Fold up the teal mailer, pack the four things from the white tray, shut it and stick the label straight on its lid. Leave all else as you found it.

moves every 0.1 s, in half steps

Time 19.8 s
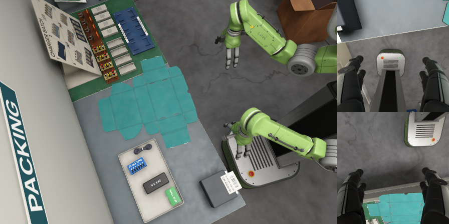C569 R567727411500600500527500404126t518426647i518574647m482574647r482426647e631688375 L572742310500600500473500596126t518574647i518426647m482426647r482574647e643695284

R502498499 L502498499
B501498500
B503491500
B505483501
R500502504 B508474501
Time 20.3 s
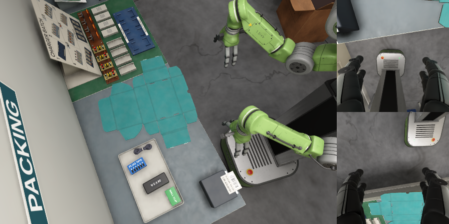C569 R565726414500600500527500404126t518426647i518574647m482574647r482426647e628688378 L570742313500600501473499596126t518574647i518426647m482426647r482574647e641695287

B511466501
B514459501
B516453502
B517448502
B518444502
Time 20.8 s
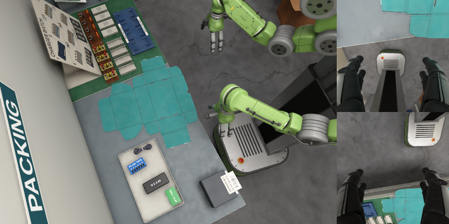C569 R549727436500600500527500404126t518426647i518574647m482574647r482426647e615688398 L555742335500600500473500596126t518574647i518426647m482426647r482574647e628695307

L503500501 B519442502
B519441502
B519440502
B519441502
B518444502
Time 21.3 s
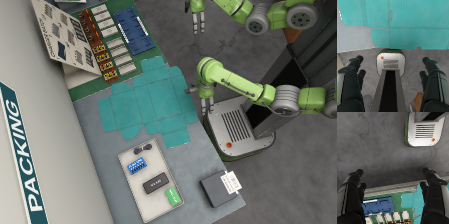C569 R530727464500600500528500404126t518426647i518574647m482574647r482426647e596688425 L536742362500600500472500596126t518574647i518426647m482426647r482574647e609695334

B517448502
B515453502
B514458502
B512465502
B509473501
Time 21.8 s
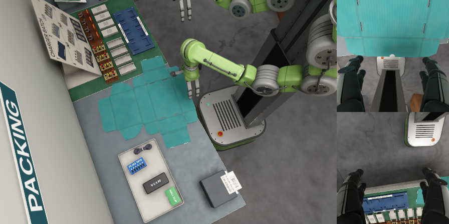C569 R515727483500600500529500404126t518426647i518574647m482574647r482426647e581688446 L523742382500600500471500596126t518574647i518426647m482426647r482574647e595695355

B506481500
B503489500
hold
hold
hold
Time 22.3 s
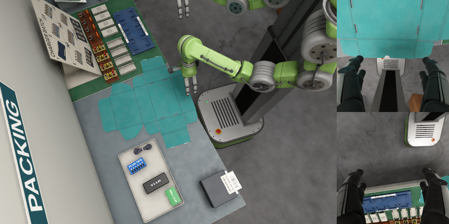C569 R514727486500600500529500404126t518426647i518574647m482574647r482426647e578688451 L521742385500600500471500596126t518574647i518426647m482426647r482574647e592695360

hold
hold
hold
hold
hold
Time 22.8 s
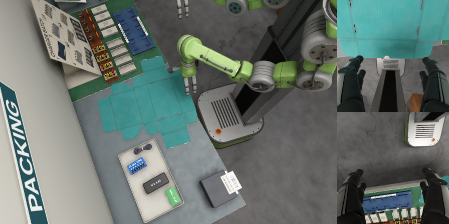C569 R513727487500600500529500404126t518426647i518574647m482574647r482426647e577688451 L520742385500600500471500596126t518574647i518426647m482426647r482574647e592695360

hold
hold
R502500529517502498500t500505500i500495500m500495500r500505500e496498502 L483498473491500509500t500495500i500505500m500505500r500495500
R497502567534502496500t500510500i500490500m500490500r500510500e495502503 L459498445480500518500t500489500i500511500m500511500r500489500
R488494604554502496500t500511500i500489500m500489500r500511500 L436490414468502529500t500488500i500512500m500512500r500488500
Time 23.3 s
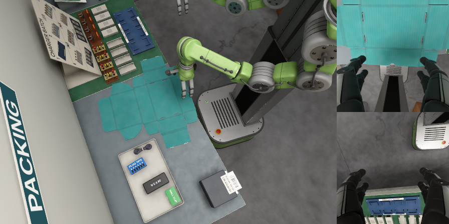C569 R513727497503599516528515405116t518434647i518566647m482566647r482434647e577688451 L514742377491599490471507595116t518566647i518434647m482434647r482566647e592695360

R477480626570502499500t500510500i500489500m500489500r500511500 L424480391456502537500t500490500i500511500m500511500r500489500
R462458629577500504500t500507500i500489500m500489500r500511500 L420466380451504540500t500493500i500511500m500511500r500489500
R449440620577494509500t500506500i500489500m500489500r500511500 L422452379449506541500t500495500i500511500m500511500r500489500
R432422602576488516500t500505500i500489500m500489500r500511500 L428434382447508540500t500495500i500511500m500511500r500489500
R418410585575482521500t500506500i500489500m500489500r500511500 L432422386444508539500t500494500i500511500m500511500r500489500
